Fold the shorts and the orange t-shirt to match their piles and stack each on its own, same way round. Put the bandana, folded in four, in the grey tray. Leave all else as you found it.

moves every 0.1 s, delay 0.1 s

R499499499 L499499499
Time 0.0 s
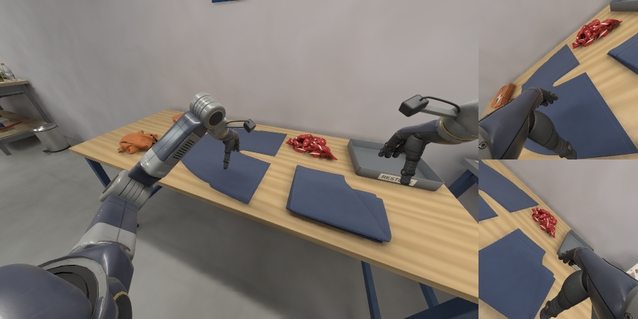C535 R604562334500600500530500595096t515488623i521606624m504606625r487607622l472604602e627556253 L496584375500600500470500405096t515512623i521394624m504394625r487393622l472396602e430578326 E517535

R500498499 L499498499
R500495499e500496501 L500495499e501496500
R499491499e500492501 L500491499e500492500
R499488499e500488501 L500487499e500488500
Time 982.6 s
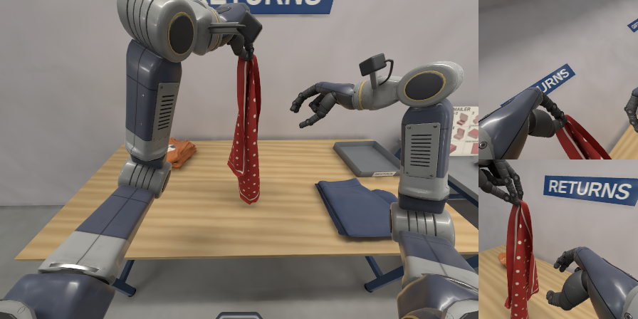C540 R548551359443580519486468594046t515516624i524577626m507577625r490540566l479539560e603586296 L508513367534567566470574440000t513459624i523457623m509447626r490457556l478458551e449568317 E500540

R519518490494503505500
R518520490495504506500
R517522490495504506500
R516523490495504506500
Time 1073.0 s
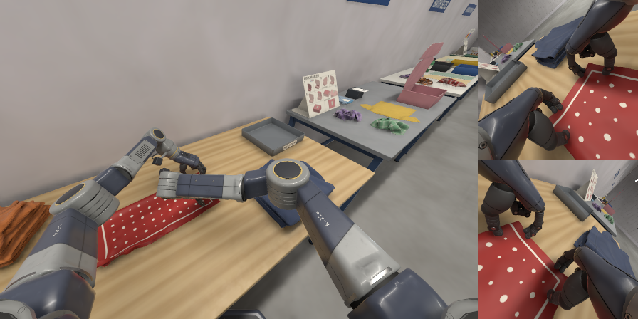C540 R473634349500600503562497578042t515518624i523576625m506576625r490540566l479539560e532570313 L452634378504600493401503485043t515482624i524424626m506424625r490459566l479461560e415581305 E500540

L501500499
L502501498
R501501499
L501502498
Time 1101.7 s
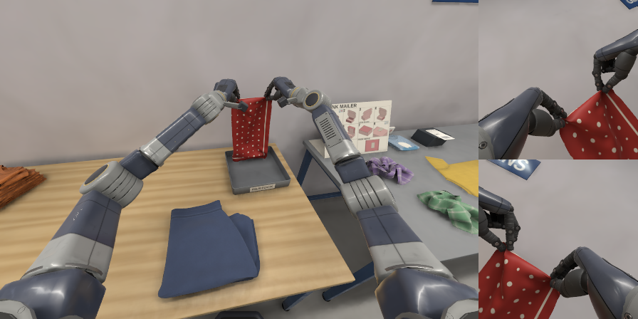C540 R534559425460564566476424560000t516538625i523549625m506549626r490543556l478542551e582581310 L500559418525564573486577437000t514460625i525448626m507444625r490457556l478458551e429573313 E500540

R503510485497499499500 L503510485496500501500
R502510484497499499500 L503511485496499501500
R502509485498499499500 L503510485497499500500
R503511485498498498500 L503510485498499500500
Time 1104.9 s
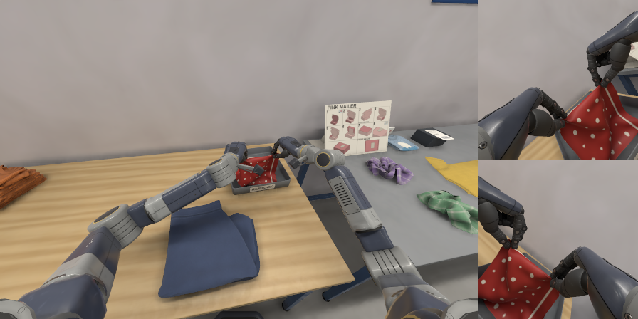C540 R542608388465584542464446576000t517538625i523550625m506549626r490543556l478542551e595613282 L508609382517584552485554417000t514460625i525448626m507444625r490457556l478458551e425600302 E500540

hold
hold
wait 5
R499500500 L499500499
hold
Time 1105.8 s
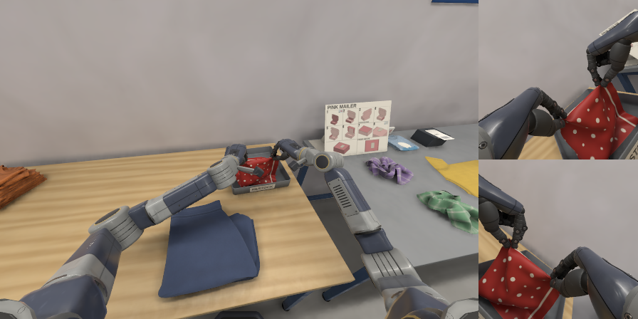C540 R542610388466584542463447576000t517538625i523550625m506549626r490543556l478542551e595614281 L508610381518585550485553416000t514460625i525448626m507444625r490457556l478458551e425601301 E500540

hold
R500499499
hold
hold
hold
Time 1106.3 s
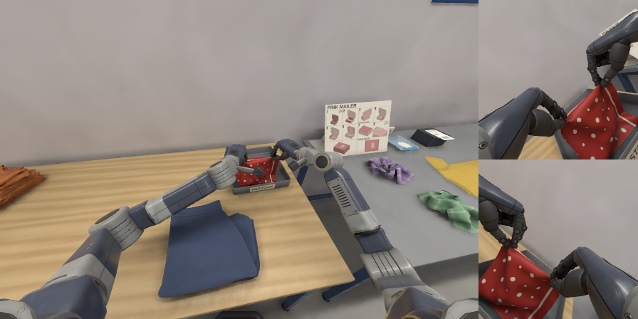C540 R542611388466584542463447576000t517538625i523550625m506549626r490543556l478542551e595614281 L508611381518585550485553416000t514460625i525448626m507444625r490457556l478458551e425601301 E500540

R500499496 L500499496
R501499491e504501495 L501499491501500500500
R503500486 L502500486
R504501483501500500500 L503501483501500500500
R503502482 L503502482501500500500e499505496
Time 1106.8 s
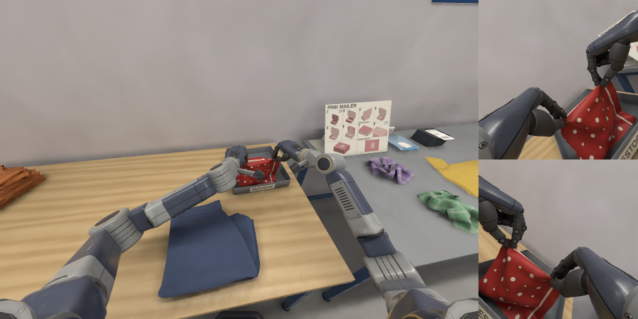C540 R543611385466584542464447576000t517538625i523550625m506549626r490543556l478542551e596615279 L508611378518584551485553417000t514460625i525448626m507444625r490457556l478458551e425603300 E500540

R503503483501500500500 L503503482501500500500
R503503483 L503503483501500500500
R503503483501499501500 L502503483501500500500
R504503483 L503504483501500500500
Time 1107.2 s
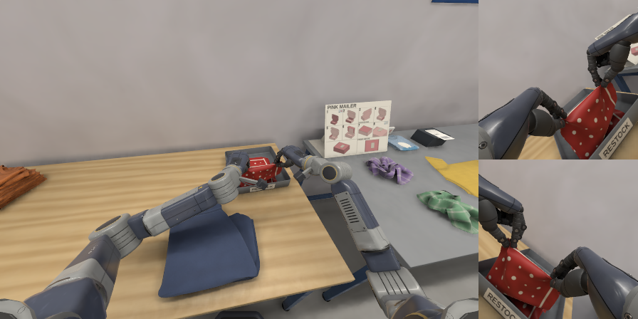C540 R544612378466583544464445576000t517538625i523550625m506549626r490543556l478542551e595620272 L510612371518583552485555418000t514460625i525448626m507444625r490457556l478458551e425606298 E500540

R503504483501500500500 L503504484501500500500
R503505484 L503504484501500500500
R503505484501500500500 L502505484501500500500e499506494
R503506484 L502506483e499506494
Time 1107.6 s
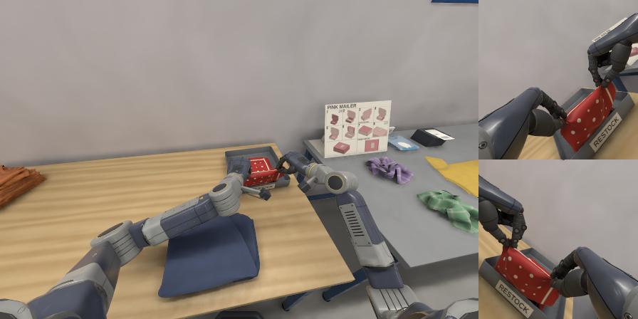C540 R546614371465582545464444575000t517538625i523550625m506549626r490543556l478542551e593624265 L511614364518582554485556419000t514460625i525448626m507444625r490457556l478458551e425610295 E500540

R503507484 L502507484501500500500e500507493
R503507484501500500500 L503508484e500509492
R502508485 L503509485501500500500e501508492
R502509485501499501500 L502509485e500508492
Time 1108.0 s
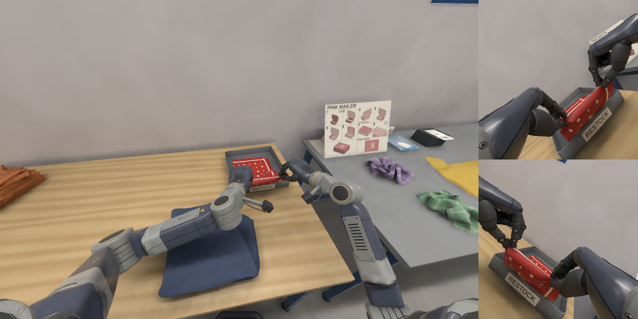C540 R548617365465581546464443574000t517538625i523550625m506549626r490543556l478542551e589629257 L513617358518582555485557419000t514460625i525448626m507444625r490457556l478458551e425613292 E500540

R502509485 L502509485501500500500e500508492
R502507488 L502507488
R501505491 L501505491
R501503495 L500503495
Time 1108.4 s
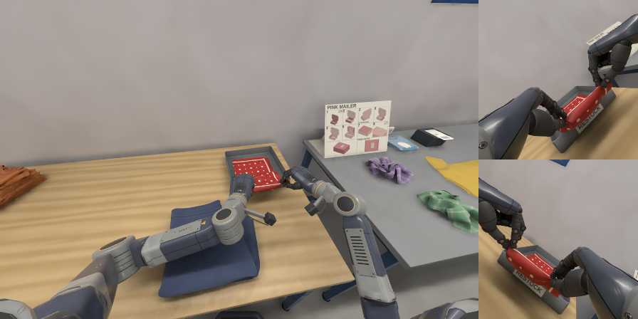C540 R549621359463580547465441573000t517538625i523550625m506549626r490543556l478542551e583632250 L514621352518581556485559420000t514460625i525448626m507444625r490457556l478458551e425616288 E500540

hold
hold
hold
hold
R499496503 L499496503
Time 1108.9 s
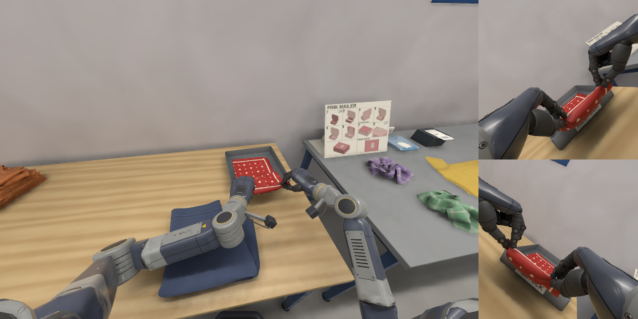C540 R549622358463581546464442573000t517538625i523550625m506549626r490543556l478542551e582633249 L514622351518581556485558420000t514460625i525448626m507444625r490457556l478458551e425617288 E500540

R498493507 L498493507
R498490512 L498490512
R497487516499501499500 L497487516499500500500
R496487518e521485524 L497487517
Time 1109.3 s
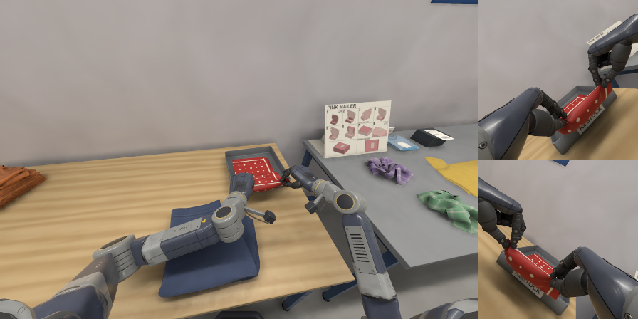C540 R548619362463581546464442573000t517538625i523550625m506549626r490543556l478542551e586631253 L514619354518581556485558420000t514460625i525448626m507444625r490457556l478458551e426615290 E500540

R496488518499500500500e518485523 L496488518499500500500
R497490517 L496489518499500500500
R497491518500500499500 L496491518499500500500e498488511
R496493519499500499500 L496493519499500500500e498488510
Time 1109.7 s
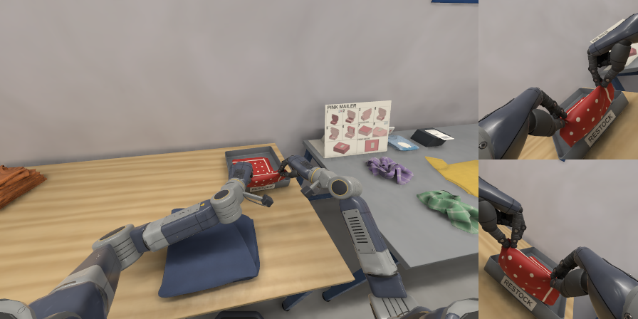C540 R547615370464582545464444574000t517538625i523550625m506549626r490543556l478542551e593625263 L512614363518582554485557419000t514460625i525448626m507444625r490457556l478458551e425611294 E500540

R495494520 L495495520499500500500e499489508
R496495520 L495496520499500500500e500490507
R496496521499501499500 L495496521499500500500e500491507
R496497521 L496496521499500500500e501491508
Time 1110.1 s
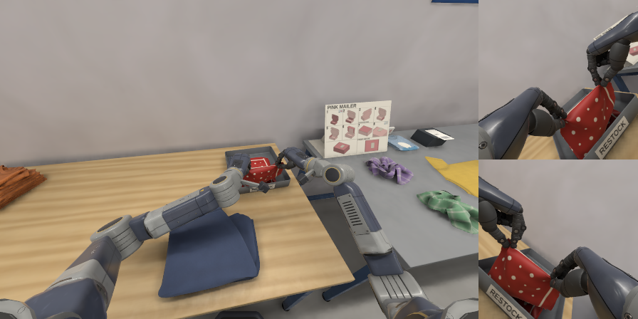C540 R545612379465583543463445575000t517538625i523550625m506549626r490543556l478542551e596619272 L511613371518583553485555418000t514460625i525448626m507444625r490457556l478458551e425606298 E500540

R496497521499500499500 L496497521499500500500e501490508
R496498519 L495498519499500500500
R496499517499500499500 L496499517498500500500
R496504515498500499500 L496504515497500500500
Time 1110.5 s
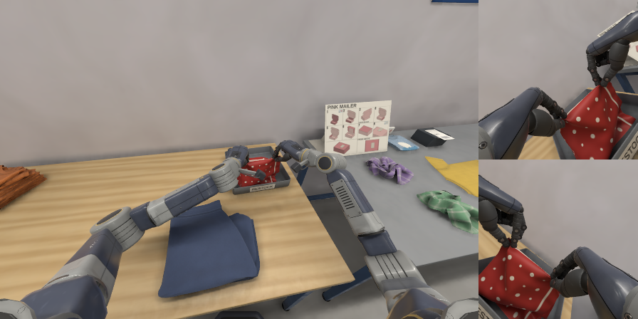C540 R544612388466584542463447576000t517538625i523550625m506549626r490543556l478542551e596614281 L509611381518584551485553417000t514460625i525448626m507444625r490457556l478458551e425602301 E500540

R497508514497500498500 L497509514497500501500
R498514512497500498500 L497515513496500501500
R498519510497501498500 L497518511496500501500
R498517508497501498500 L498517508497500500500
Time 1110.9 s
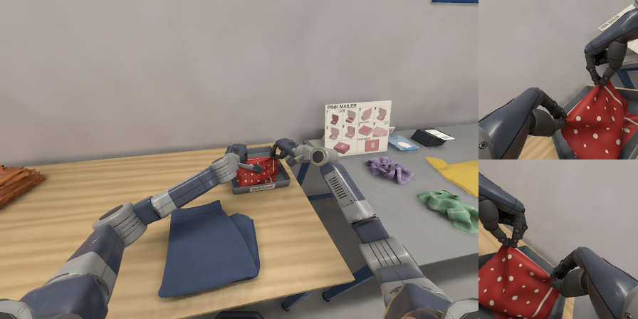C540 R543616395468587538462451579000t517538625i523550625m506549626r490543556l478542551e594610286 L508616387517587546484549414000t514460625i525449626m507444625r490457556l478458551e427600303 E500540

R498512505498500499500 L498513504498500500500
R499506501 L498506501e501498501
R500502499 L499501499e500497502
L499499499
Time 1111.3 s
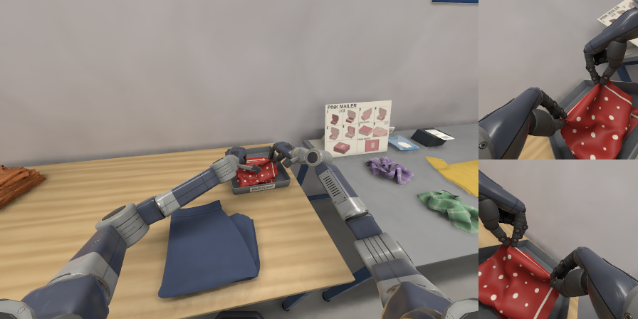C540 R542622397469588535461455580000t517538625i523550625m506549626r490543556l478542551e592610288 L507622390517589543484545412000t514460625i525449626m507444625r490457556l478458551e428600303 E500540

hold
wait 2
R499499500 L499500500
R499500502499500499500 L499500502
R499500503 L499500503499500500500
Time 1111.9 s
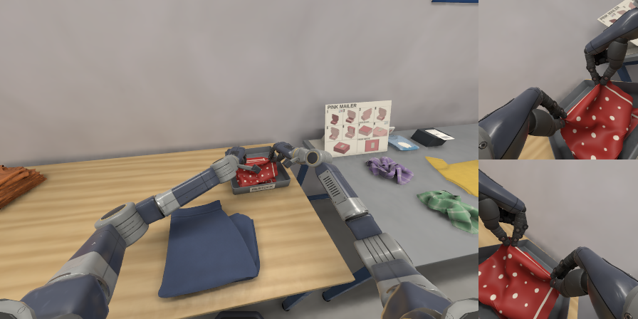C540 R542622398469588535461455580000t517538625i523550625m506549626r490543556l478542551e592610288 L507622390516589543484546412000t514460625i525449626m507444625r490457556l478458551e428600303 E500540

R498501504 L498501504
R498501504 L498502504499500500500
R498501504499500499500 L498501504
R499501504 L498501504499500500500
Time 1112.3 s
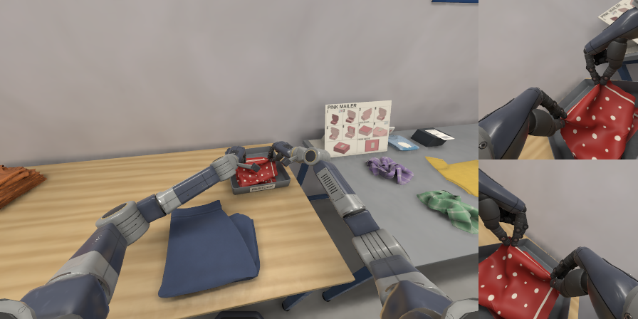C540 R542623400470589534461456581000t517538625i523550625m506549626r490543556l478542551e591609290 L507623392516589542484544412000t514460625i525449626m507444625r490457556l478458551e428599304 E500540

R498501504 L498501504
R498501504 L498501504
R499502504499500500500 L498501504499500501500
R499502503 L498502504
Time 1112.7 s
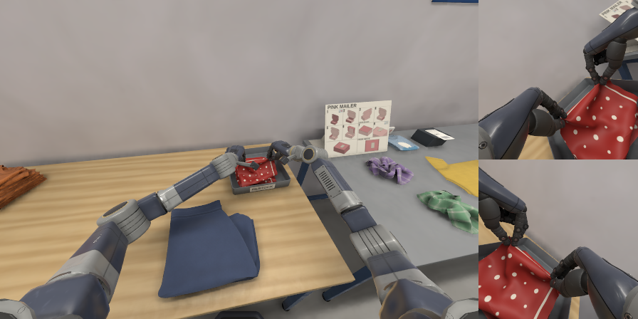C540 R541624402470590533460457581000t517538625i523550625m506549626r490543556l478542551e590607292 L506623395516590541484543411000t514460625i525449626m507444625r490457556l478458551e429599304 E500540

R499502503499500499500 L498502504
R498501504 L498502503499500500500
R498501504 L498502503
R498502503 L498502504499499500500
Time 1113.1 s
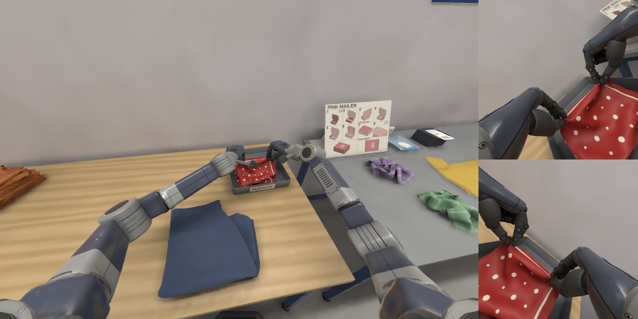C540 R541625404471590532460458582000t517538625i523550625m506549626r490543556l478542551e589606294 L506625397516590540484542411000t514460625i525449626m507444625r490457556l478458551e430598305 E500540

R499502503499500499500 L498502504
R499502504 L499502503499500500500
R499502504 L499502503
R499502503499501500500 L498502504
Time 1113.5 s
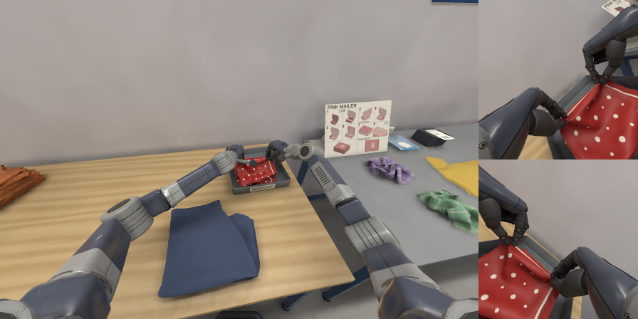C540 R540626406472591531460460582000t517538625i523550625m506549626r490543556l478542551e588604296 L505626399515591538484541410000t514460625i525449626m507444625r490457556l478458551e431597306 E500540

R499502503 L498502503499500500500
R499503503499500499500 L498503503
R499503503 L499503503
R498502503 L498503503499500501500
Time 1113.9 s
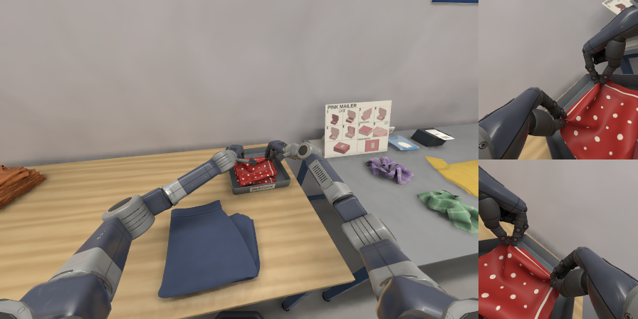C540 R540628408472591529460461583000t517538625i523550625m506549626r490543556l478542551e586603298 L505627401516592537484539410000t514460625i525449626m507444625r490457556l478458551e432596306 E500540

R499502503 L498502503
R499503502499500499500 L498502503499500500500
R499503502 L499504503
R499503503 L499504503
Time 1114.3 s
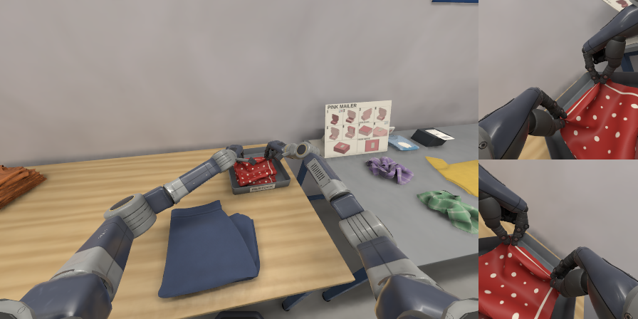C540 R539629410473592529460462583000t517538625i523550625m506549626r490543556l478542551e585602299 L504629402515592536484538409000t514460625i525449626m507444625r490457556l478458551e433596307 E500540

R499503503499500500500 L498503502499500500500
R499503502 L498503502e502495503
R498503502499500499500 L498503503
R499503502 L499503502499500500500
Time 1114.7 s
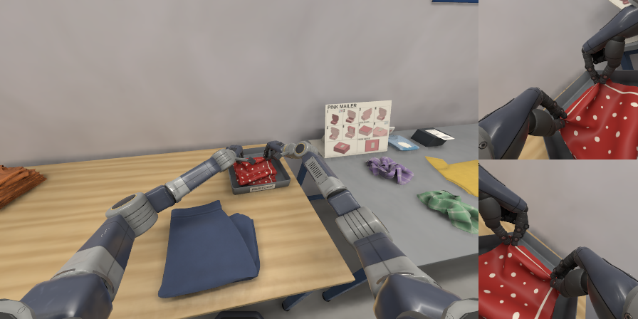C540 R539631411473592527460463584000t517538625i523550625m506549626r490543556l478542551e583601301 L504631404515593535484537408000t514460625i525449626m507444625r490457556l478458551e434595308 E500540

R499503502 L499503502
R499504502 L499503502
R499503502499500500500 L499504502499500501500
R499503501499500499500 L499504502
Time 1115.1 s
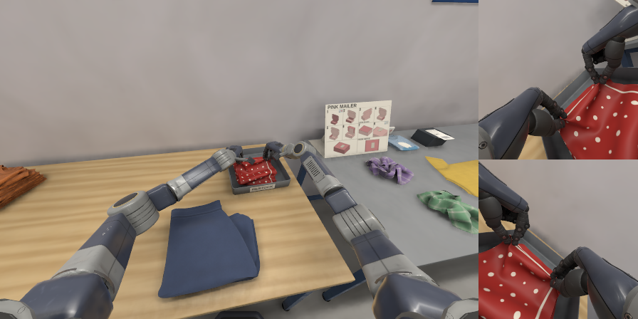C540 R538633413473593527459464584000t517538625i523550625m506549626r490543556l478542551e581600302 L504633406515593534484536408000t514460625i525449626m507444625r490457556l478458551e435594308 E500540

R499504501 L499503502
R499504501 L498504501
R499503501499500500500 L498504501499500500500
R499504501 L499504502
